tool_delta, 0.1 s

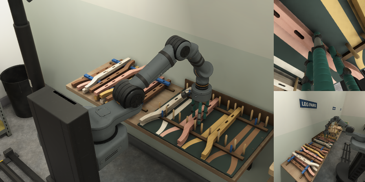R 271 1118 1331, -1 100 0, 76 1 -65, 49. Base. Camera 1159, -3 57 82, 100 5 0

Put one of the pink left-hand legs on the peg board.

R500500500500500500509
